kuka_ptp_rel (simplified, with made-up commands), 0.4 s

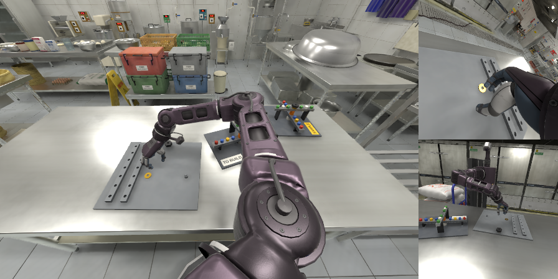R joints 87 63 -100 98 114 -50 -53, 480 -208 68, 4 -1 -100, 27 96 0, 38, tips 13 14 105, 20 64 105, 5 65 105, -8 34 56, -18 33 50. Torso joints 607. Base. Head -52 44. Camera 101 -68 532, 44 -57 -70, -79 -61 0

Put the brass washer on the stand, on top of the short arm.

PTP_REL {A1 -3.70, A2 -8.87, A3 0.70, A4 -6.77, A5 0.53, A6 0.96, A7 0.11}
GRIP(37.7)
